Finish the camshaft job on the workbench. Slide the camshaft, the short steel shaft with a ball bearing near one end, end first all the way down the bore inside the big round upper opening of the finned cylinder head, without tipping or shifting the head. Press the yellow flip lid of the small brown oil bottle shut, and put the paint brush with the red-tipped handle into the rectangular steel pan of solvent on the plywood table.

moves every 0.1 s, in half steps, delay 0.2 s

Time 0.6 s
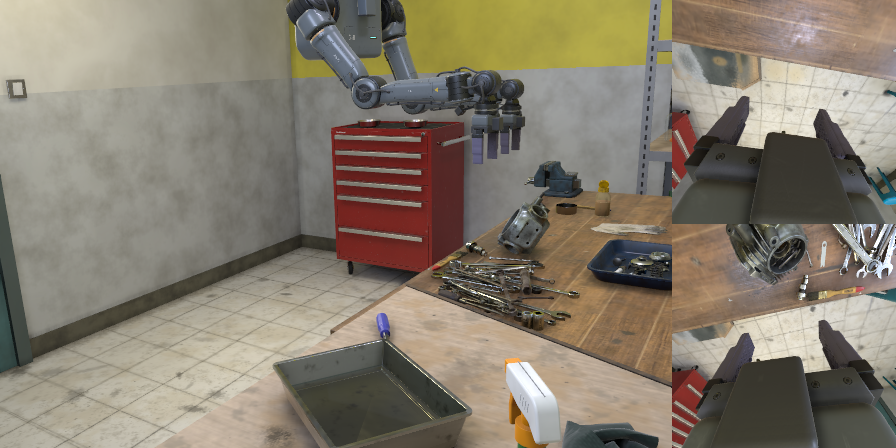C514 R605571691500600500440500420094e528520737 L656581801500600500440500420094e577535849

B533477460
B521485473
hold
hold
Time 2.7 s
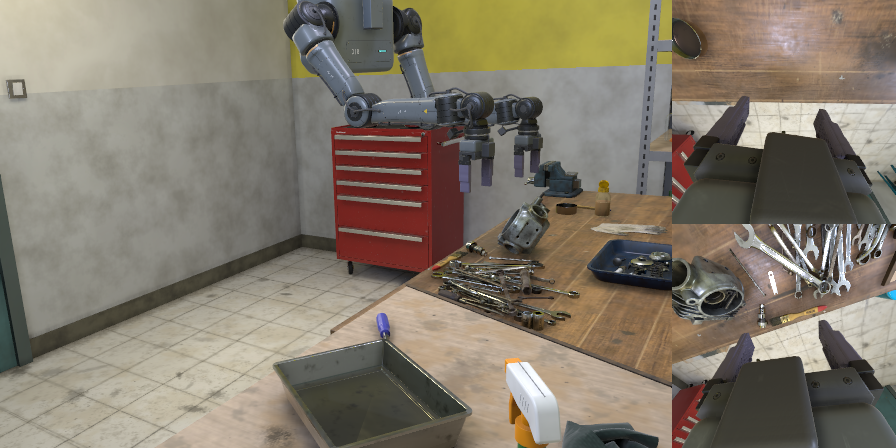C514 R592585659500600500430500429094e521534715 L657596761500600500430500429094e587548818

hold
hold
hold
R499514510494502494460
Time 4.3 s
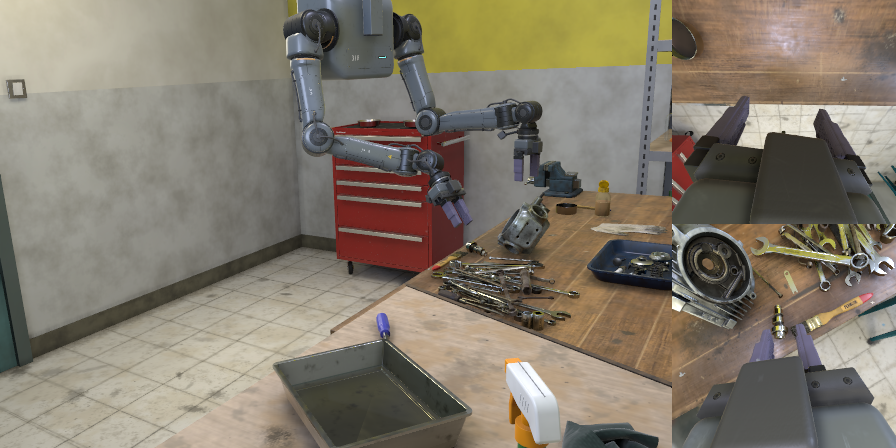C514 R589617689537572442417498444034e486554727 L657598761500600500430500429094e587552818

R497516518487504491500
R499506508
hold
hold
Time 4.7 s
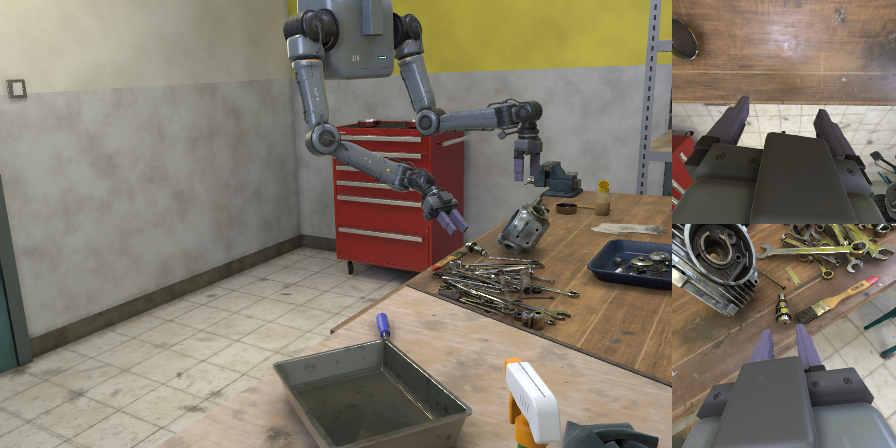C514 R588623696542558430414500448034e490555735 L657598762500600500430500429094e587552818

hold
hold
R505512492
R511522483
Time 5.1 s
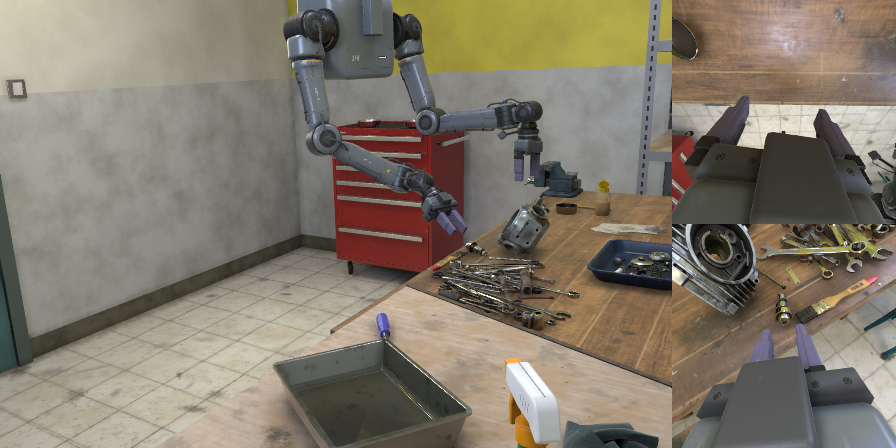C514 R588623696542557430414500449034e490555735 L657598761500600500430500429094e587552818

R515526479500498500500
R514528477
R510524477
R509518483
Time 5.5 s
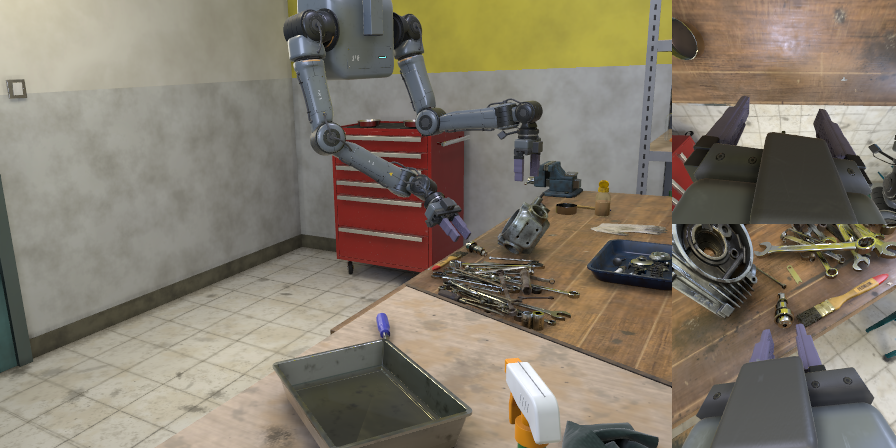C514 R591628692543557430415500448034e493555735 L657598761500600500430500429094e587552818

R509514485
R509512487
R507510489
R506506494
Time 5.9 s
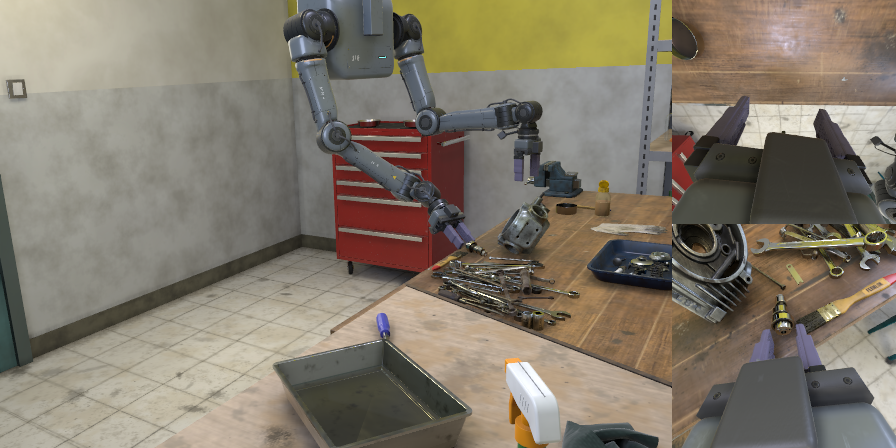C514 R593632688543557430415500448034e498554735 L657598762500600500430500429094e587552818

hold
hold
R498500500500500500466
hold
hold
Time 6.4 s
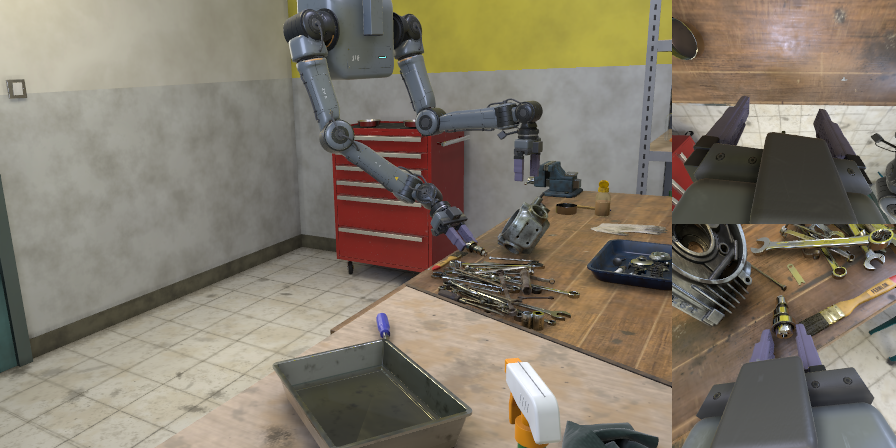C514 R594633687543557430415500448034e500553735 L657598761500600500430500429094e587552818

hold
hold
hold
hold
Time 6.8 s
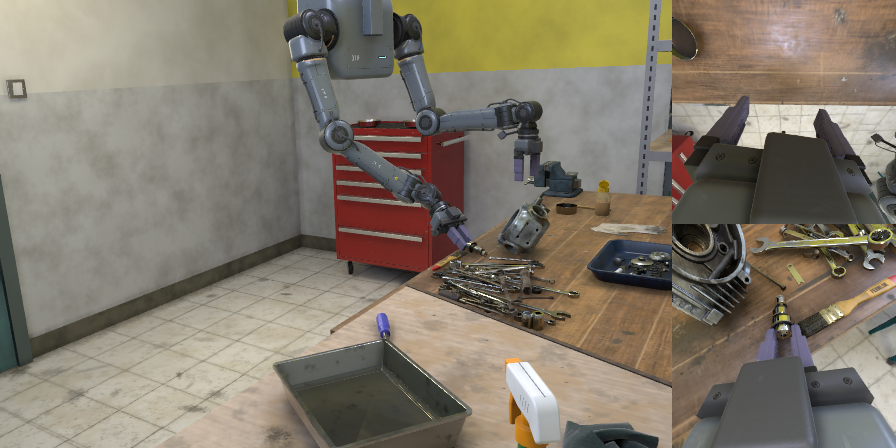C514 R594633687543557430415500448022e500553735 L657598761500600500430500429094e587552818

hold
R500490500
R500478500500498500500
R500460500500496500500
R500446500502494502500e462500471
R506446498504486506500e457498459
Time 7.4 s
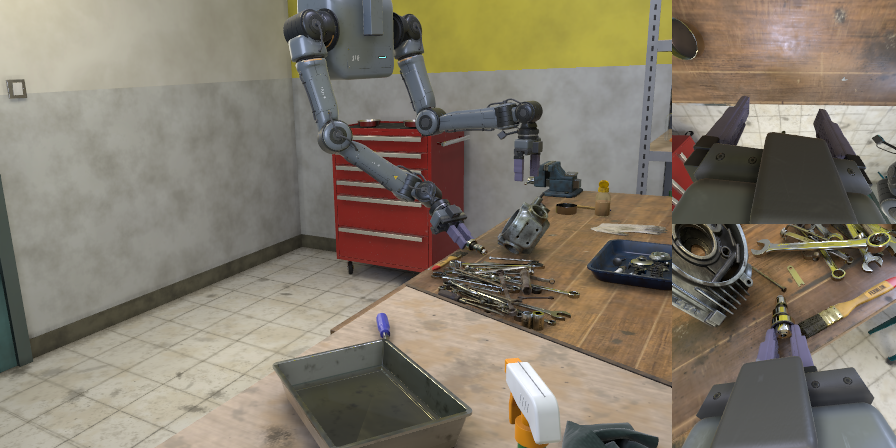C514 R593632687543558430415500448022e498553734 L657598762500600500430500429094e587552818

R512454493507478510500e457494453
R513458491509472513500
R513458489511470515500
R513460489511468513500
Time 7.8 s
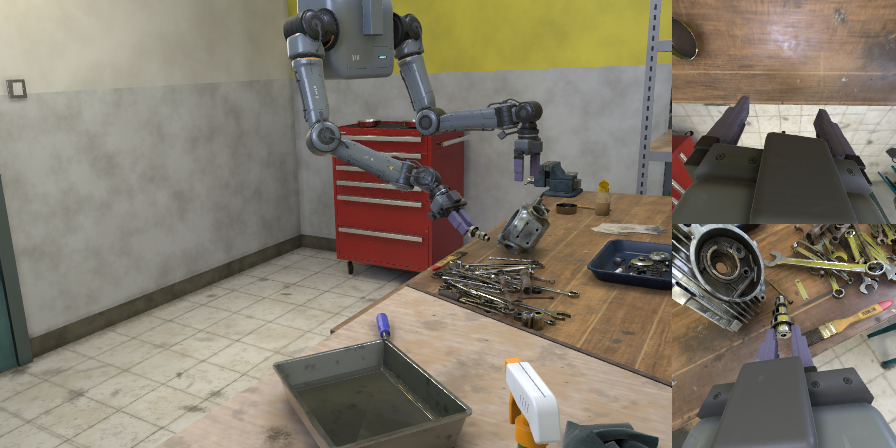C514 R595620687547562437421498439022e489553726 L657598762500600500430500429094e587552818

R513460491511468513500
R513460491511468513500
R513458491511468513500
R511460491511470515500
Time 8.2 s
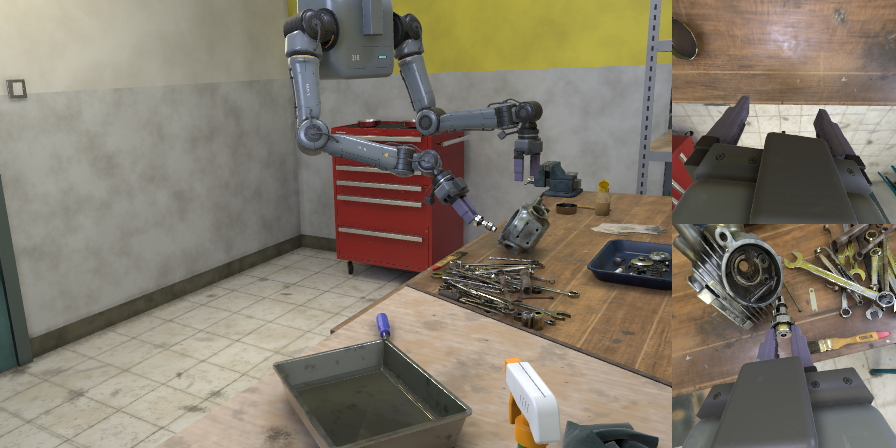C514 R597611685552572455438496422022e482551718 L657598761500600500430500429094e587552818

R511460491511470515500
R511464491511472511500
R509470491509476509500
R516486493507482510500
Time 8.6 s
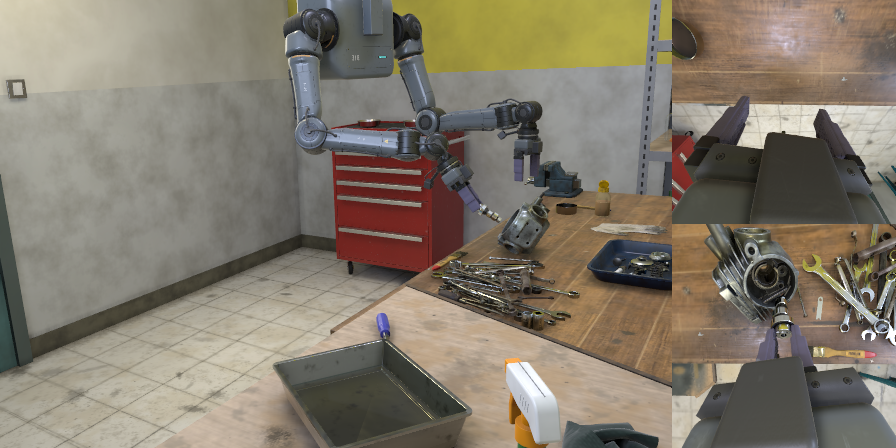C514 R600603683552581473458497409022e484550716 L657598761500600500430500429094e587552818

R526496492506488506500
R524504494504494502500
R516508495
R508506497
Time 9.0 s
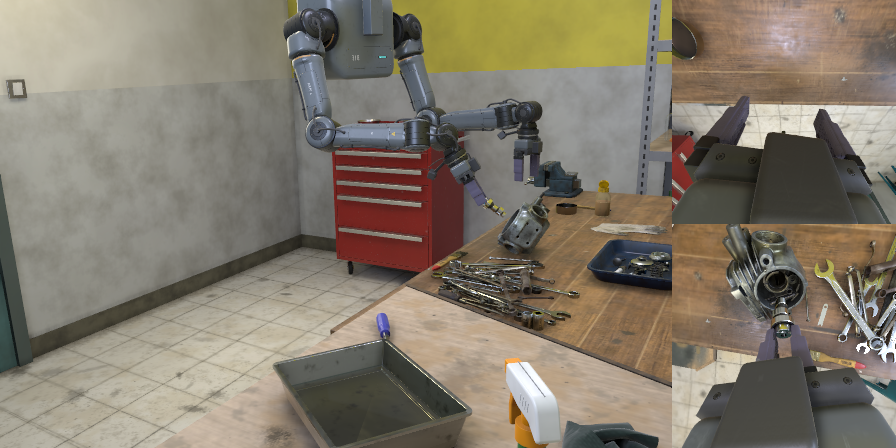C514 R603599681549586486472500404022e493548715 L657598761500600500430500429094e587552818

hold
hold
hold
hold
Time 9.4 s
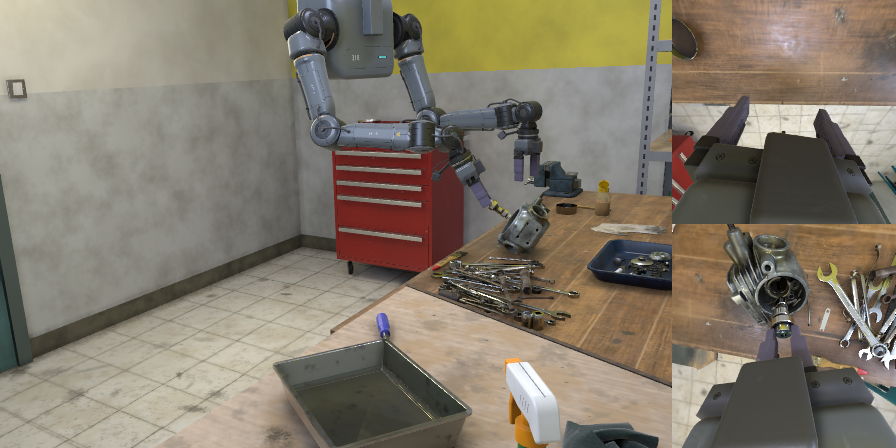C514 R606600681549586486473500404022e495548714 L657598762500600500430500429094e587552818

R504502500
R510506497500498498500
R518508495500498494500
R524512492500500494500
R529518490498500496500
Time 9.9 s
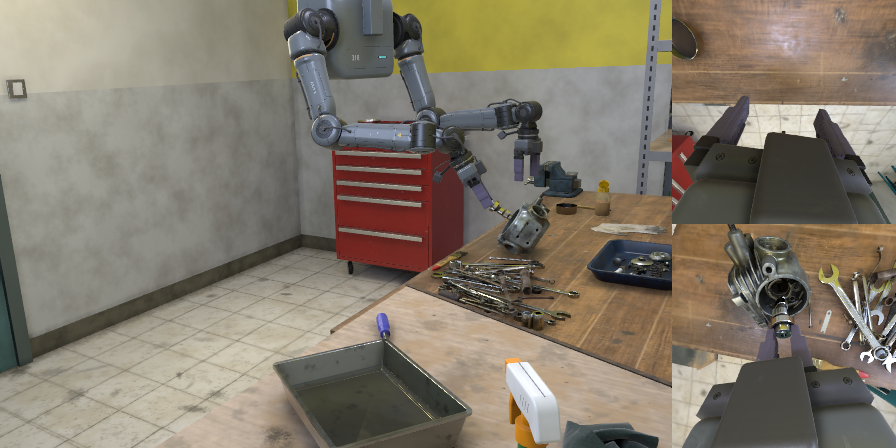C514 R607601680550585487474501404022e496547714 L657598762500600500430500429094e587552818

R533522492
R533520490500500498500
R533522490
R530518492
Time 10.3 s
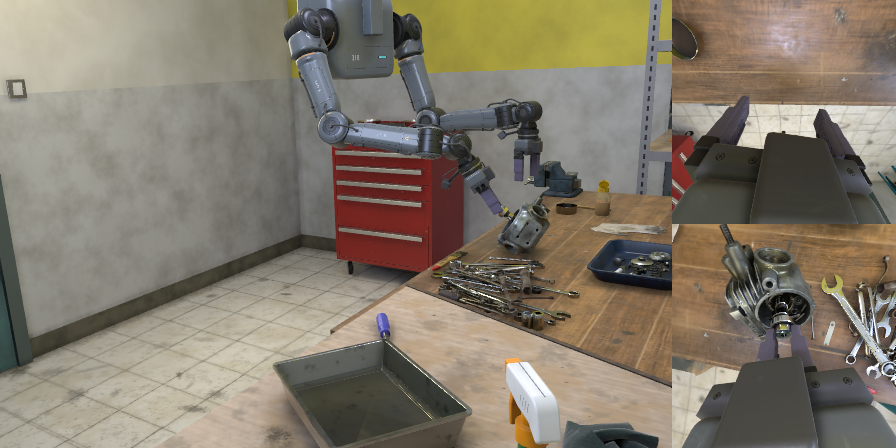C514 R614605678552584486474501403022e501545713 L657598762500600500430500429094e587552818

R524516494
R516510497
R510506497
R504502498
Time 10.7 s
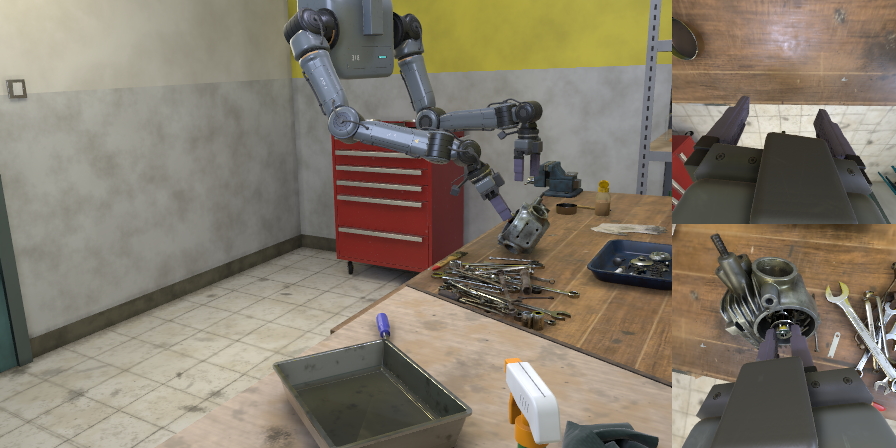C514 R620610677553584487474501403022e508542712 L657598762500600500430500429094e587552818

hold
hold
hold
hold
R502500498
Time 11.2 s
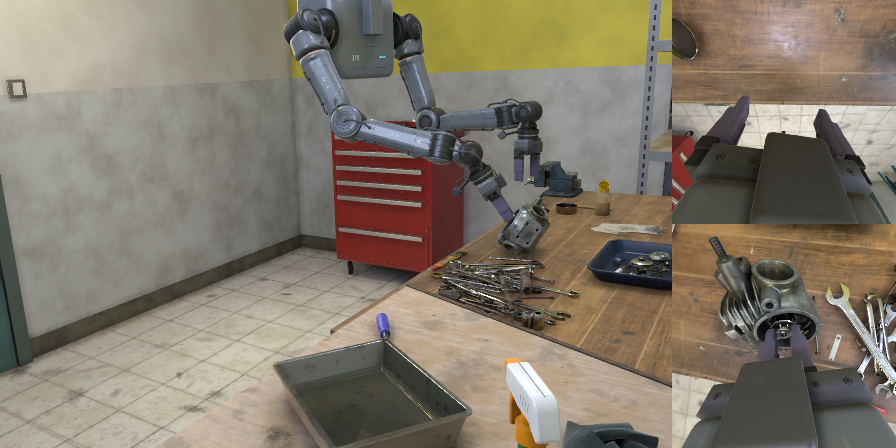C514 R620610677553584486474501404022e510542712 L657598762500600500430500429094e587552818

hold
R504500498
R502502500
R502502500
hold
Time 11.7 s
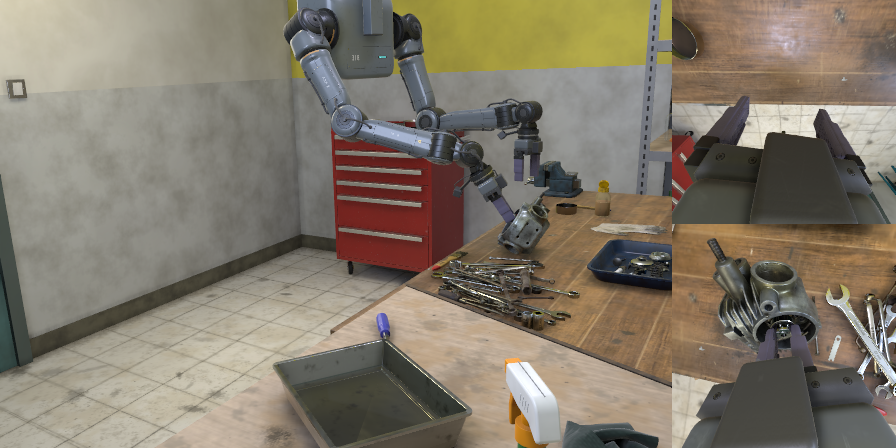C514 R621610676553584486474501404022e511541712 L657598761500600500430500429094e587552818

R502498500
hold
R502500500
hold
R502500500
R502500500
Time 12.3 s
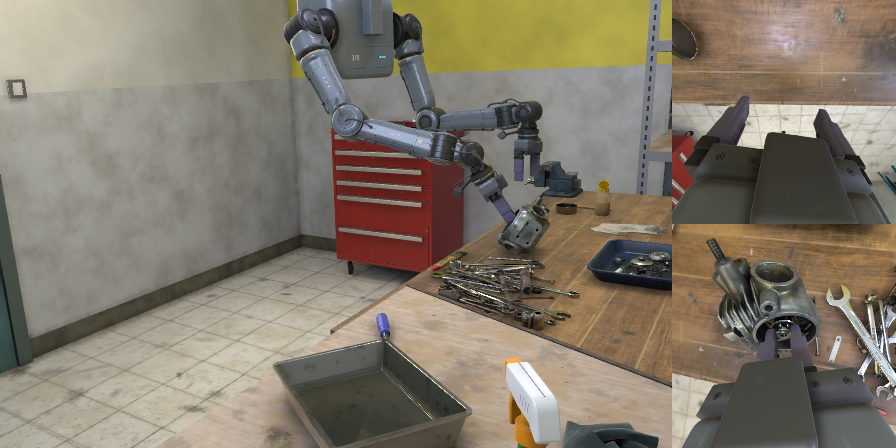C514 R621611676553584486474501404022e511541712 L657598761500600500430500429094e587552818

R502500500
R502500500
R504500500
hold
hold
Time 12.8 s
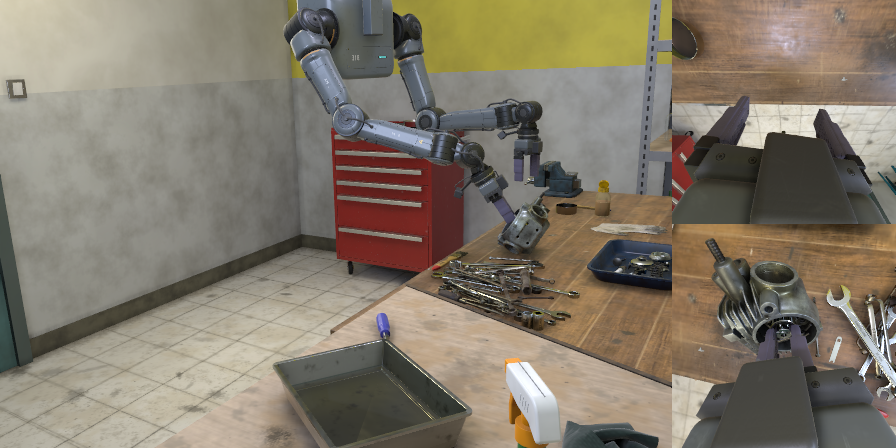C514 R621611676553584486474501404022e512541712 L657598761500600500430500429094e587552818

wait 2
R504500498
R506502498
R506502498
R504502498
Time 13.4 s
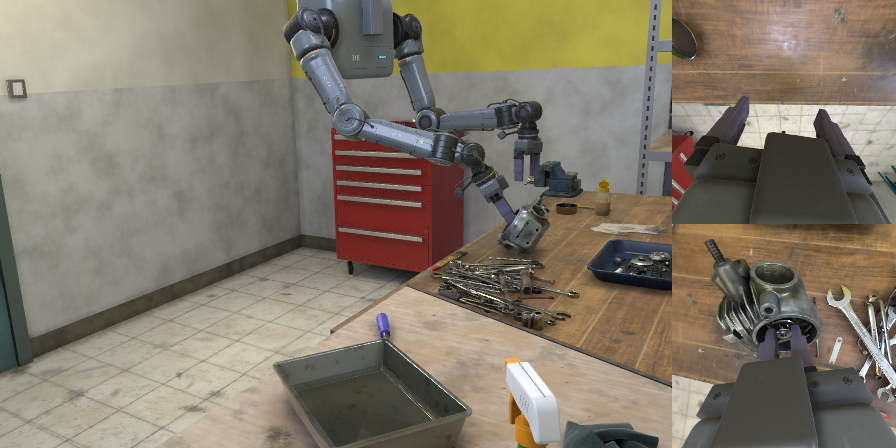C514 R622611676552584486474501404022e512540712 L657598762500600500430500429094e587552818

R504500498
R504500500
R502500500
R502500500
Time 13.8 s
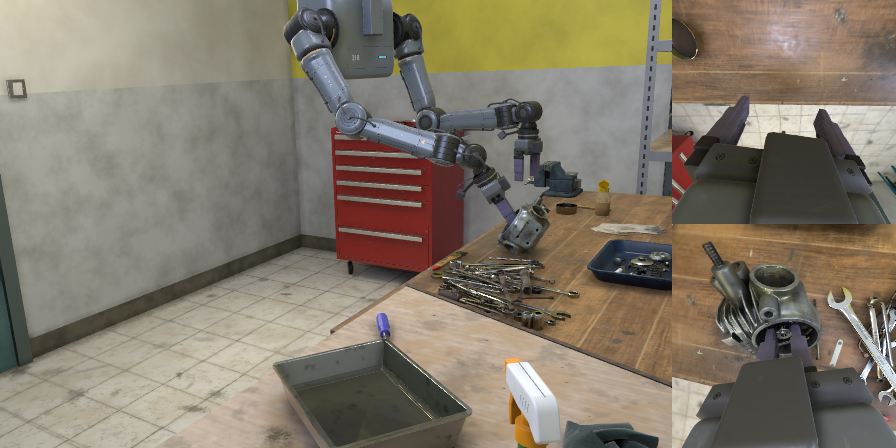C514 R623612676553584487474501404022e514540711 L657598762500600500430500429094e587552818

hold
R500498500
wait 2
R500500500500500500510
R500500500500500500504
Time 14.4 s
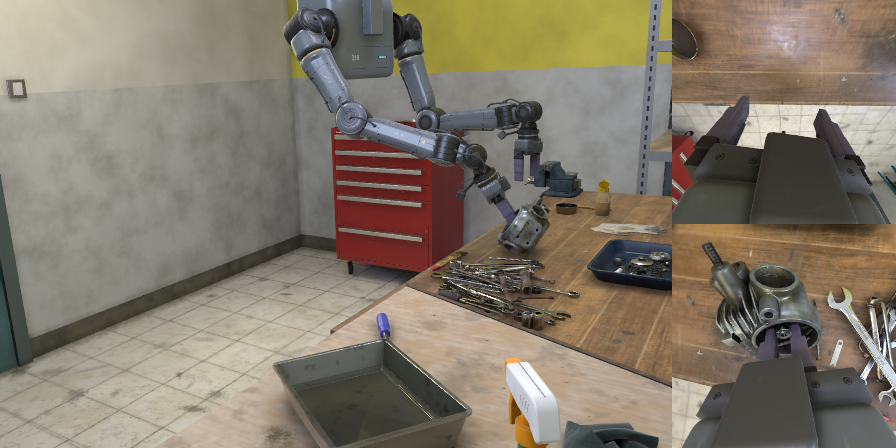C514 R623612676552584486474501404022e514540712 L657598761500600500430500429094e587552818

hold
hold
hold
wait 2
R500500500
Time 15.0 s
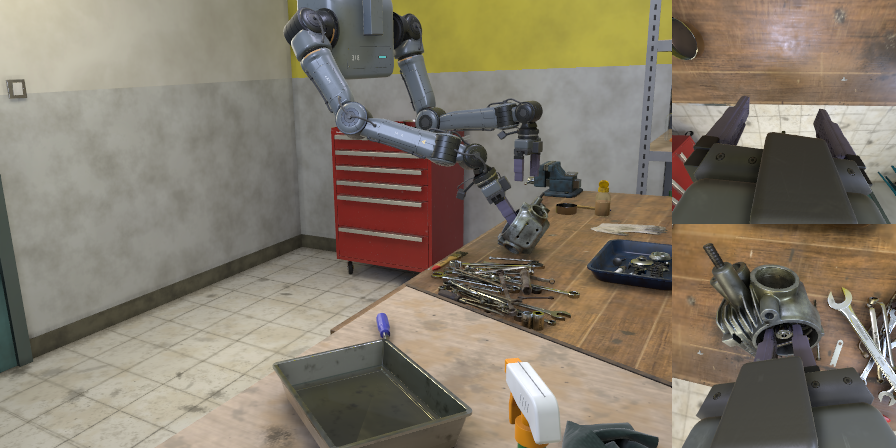C514 R623612676552584486474501404026e514540712 L657598761500600500430500429094e587552818

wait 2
R500500502
hold
R500500502
R502500502
hold
R500500500
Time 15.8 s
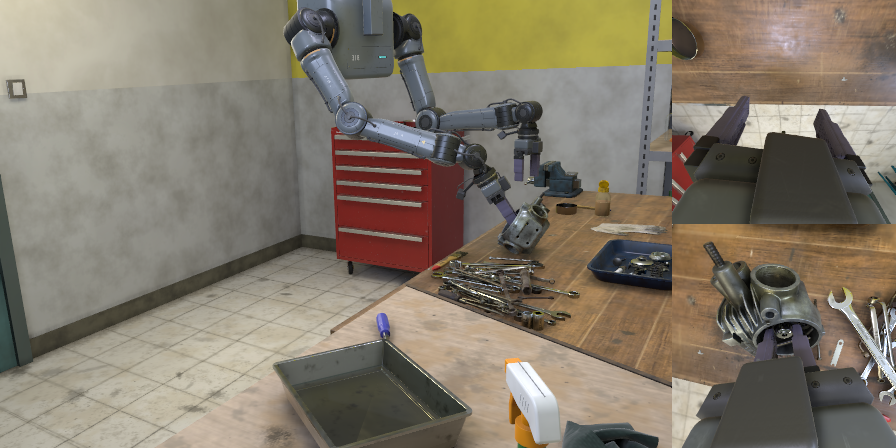C514 R623612676552584486474501404026e514540712 L657598761500600500430500429094e587552818

hold
R498498498
R496498498
R492496501
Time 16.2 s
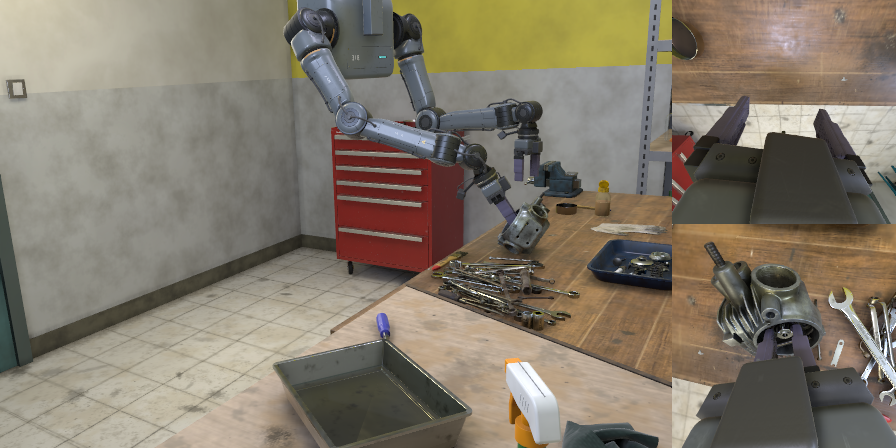C514 R623612676552584486474501404026e514540712 L657598761500600500430500429094e587552818

R488492503
R480486503
R470478506
R457470511
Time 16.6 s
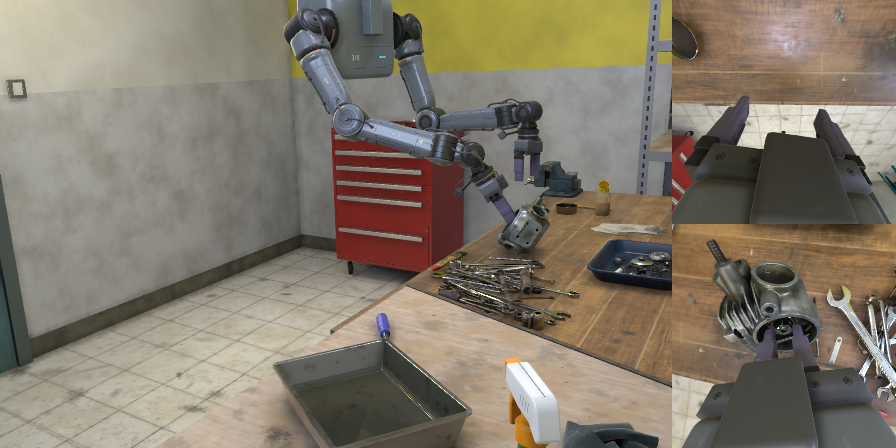C514 R621611676553584486474501404026e512541712 L657598762500600500430500429094e587552818

R449466514500500500512
R451460513
R461456511e456512503
R474464508
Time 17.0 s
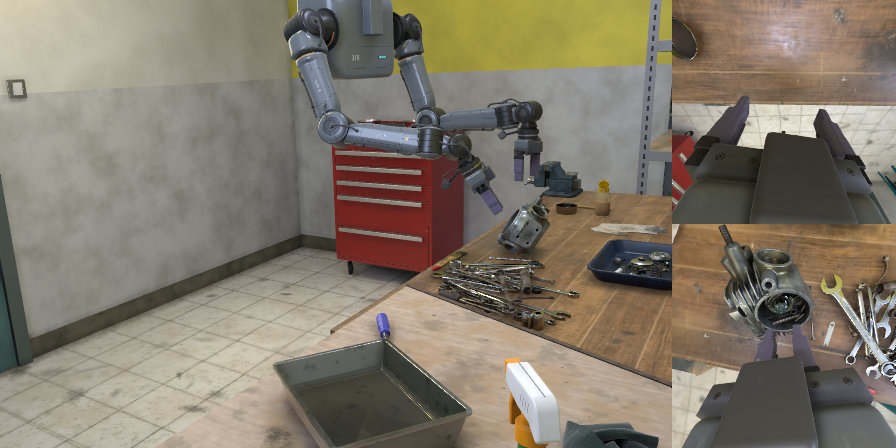C514 R611604679553584486474501404026e501546713 L657598761500600500430500429094e587552818

R486480505
R494492502
hold
hold
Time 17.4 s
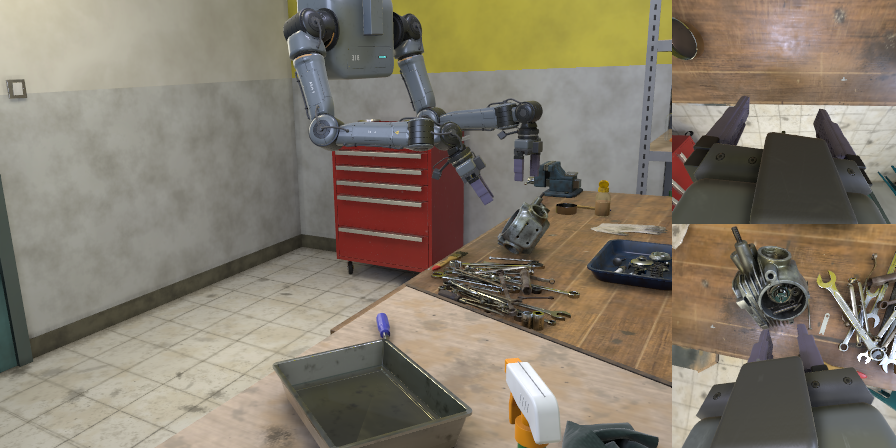C514 R606597680553584486474501404038e494548714 L657598761500600500430500429094e587552818

hold
R500500500
hold
R496504498498494502505 L512500499498498498460
R488510497496484506500 L532498502498496494460
R477518494495470514500 L560496504495492488460
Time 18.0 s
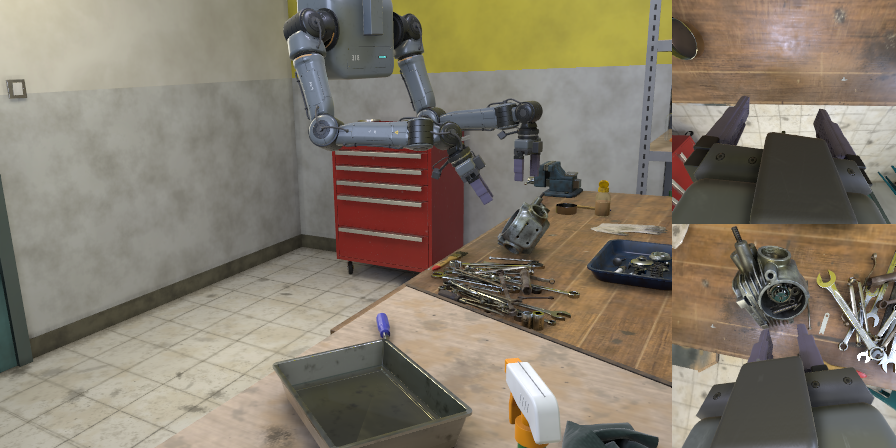C514 R606597680552584487474501403038e494548714 L657598761500600500430500429094e587552818

R467528488494456523500 L590496504491488483500
R461532485492446527500 L608494502486486479500
R457534485490444529500 L615492504486486477460
R455534485490444529500 L615494506488486475460
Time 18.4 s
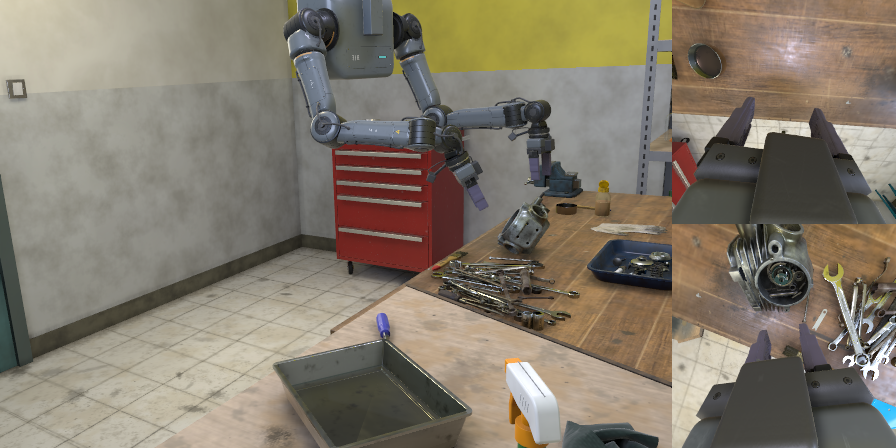C514 R600602678544590495501494400043e496545709 L673597762510599495435503424073e593550818

R455534485490444529500 L615494506488484475460
R455534483490446529500 L615494504486484477463
R453534481490446529500 L615494504486486477500
R457530483492448527500 L607496506488486477500
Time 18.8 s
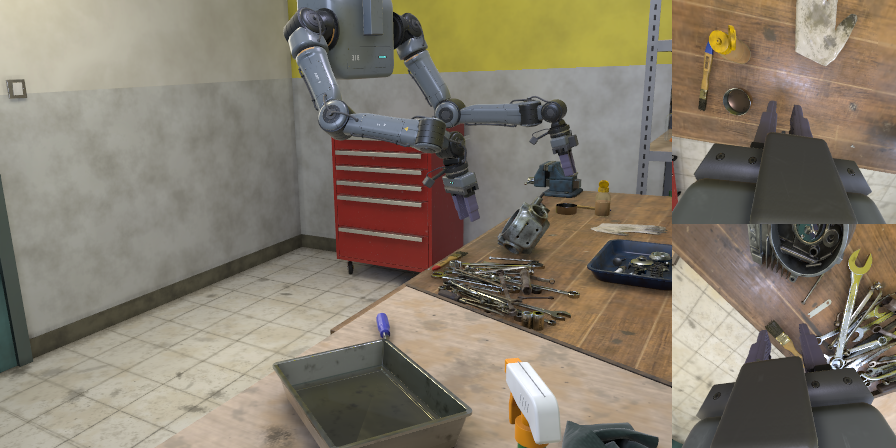C514 R590610675524597502544491411043e502538700 L698596763528595488445506416015e604545818

R463526485494454525500 L595498505491488481500
R471520488493466519500 L572498503491492485500
R481512491495478512500 L546496503493494488500
R488508497498488506500 L522500502498496494500
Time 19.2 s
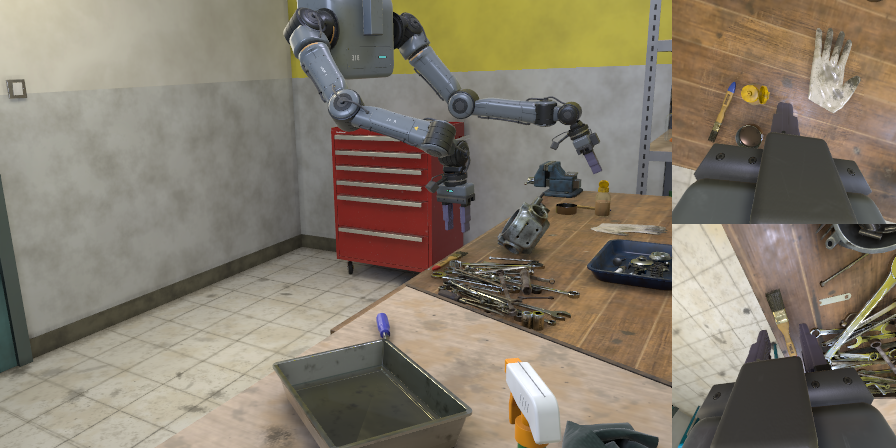C514 R581616671504600502574498433043e509531695 L720595764543589484454506411000e615537815

hold
L502500500
R500500500500500500500
hold
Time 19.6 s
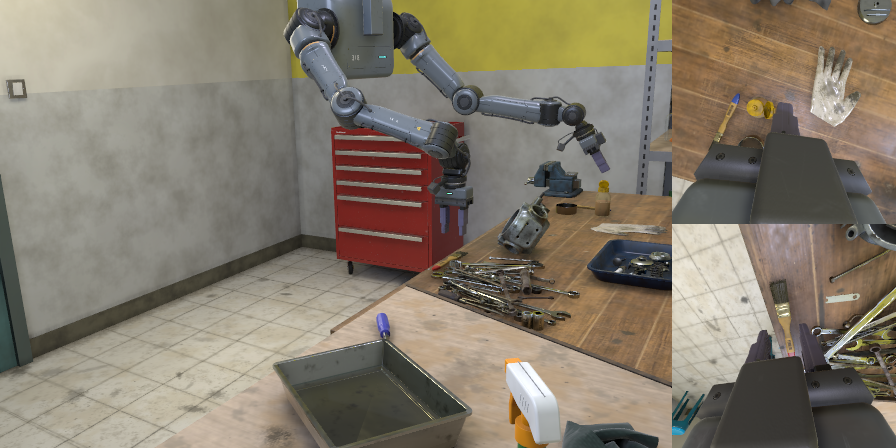C514 R579617670500600500579500439043e511529695 L725595765547587483457506410000e619534814

hold
L495514492502504500500
L491530487504506498500
L493542488
L498544496500502500500
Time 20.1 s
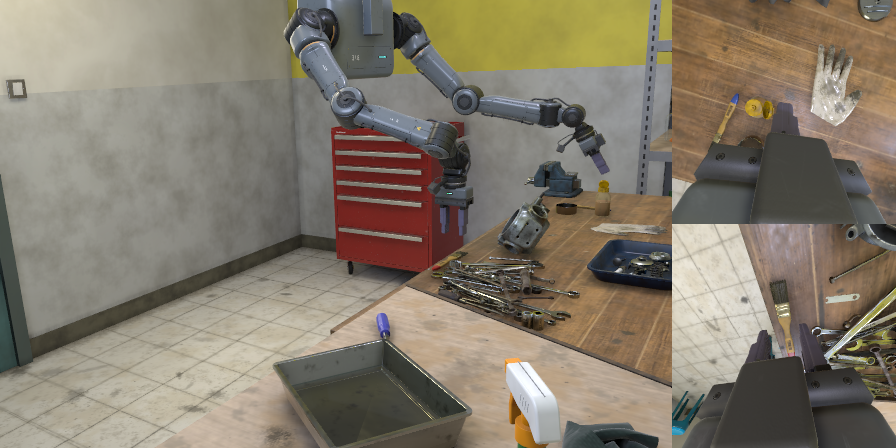C514 R579617670500600500579500439043e511529695 L724597764547587483455507411000e619534814

L502528506500502500500
L507510512
L509494517
L511486519
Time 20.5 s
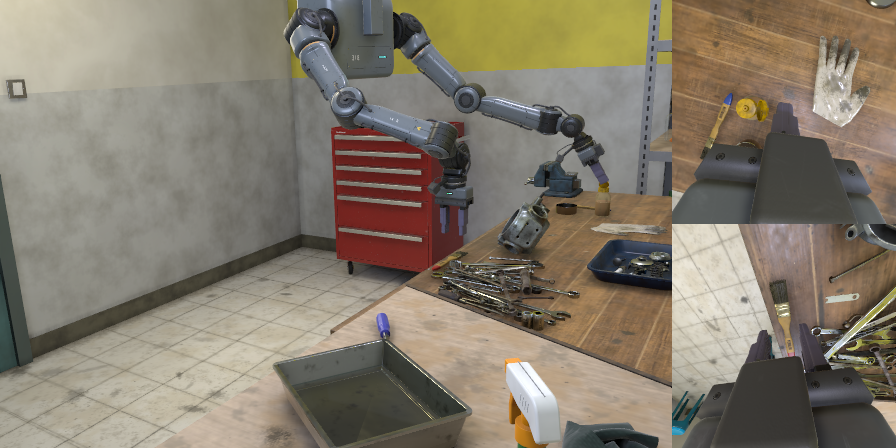C514 R579617670500600500579500439043e511529695 L724604763547587483454508412000e620532813

L514488523
L514496527
L516500527
L516504525
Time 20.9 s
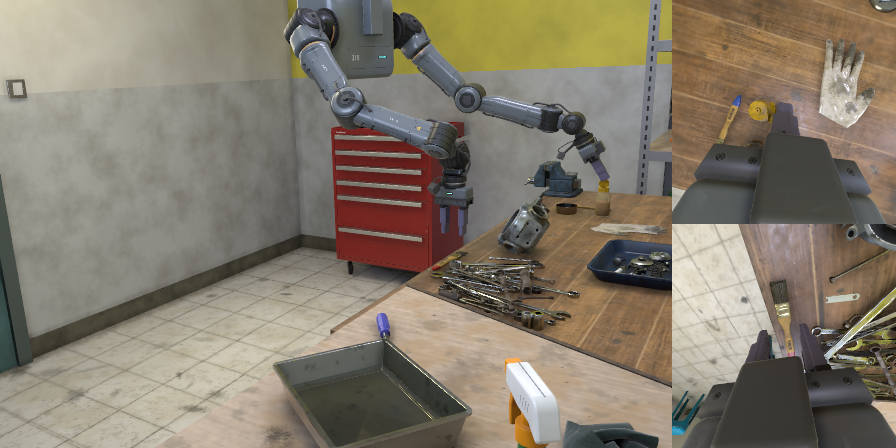C514 R579617670500600500579500439043e511529695 L727602768547587483454508412000e621532815

L516508523
L516510523
L516510523
L512510521
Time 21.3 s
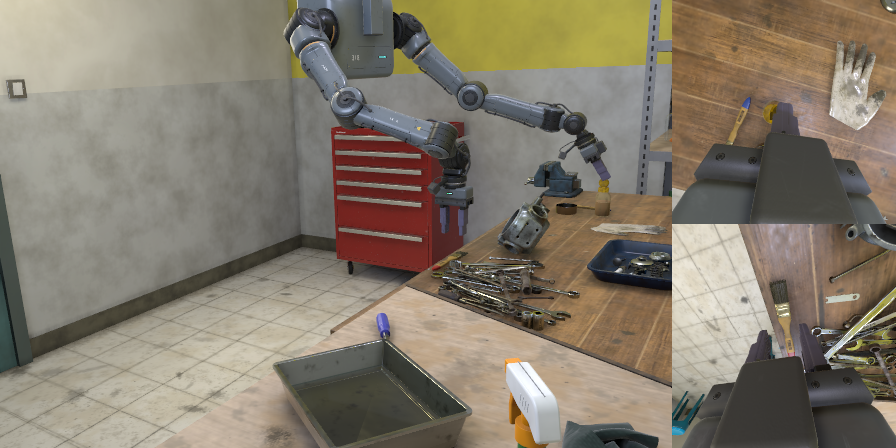C514 R579617670500600500579500439043e511529695 L730604774547587483454508412000e624530817

L507514512
L502518506
L500514502
L500510500
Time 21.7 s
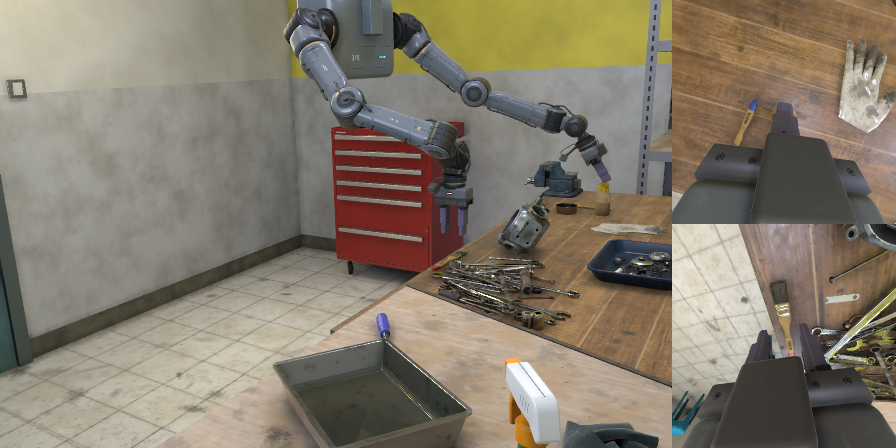C514 R579617671500600500579500439043e511529695 L732606777547587483454508412000e627527817

hold
hold
hold
R498520498 L496486500
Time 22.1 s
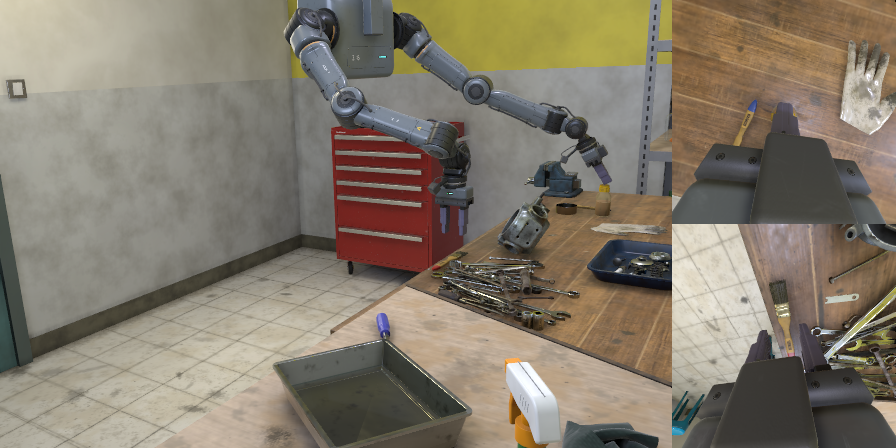C514 R580617670500600500579500439043e511529695 L733607777547586483454508412000e628525817

R498542498 L494464500
R498556498498502502500 L484438501
R500558498 L470424504
R500550498 L456426505
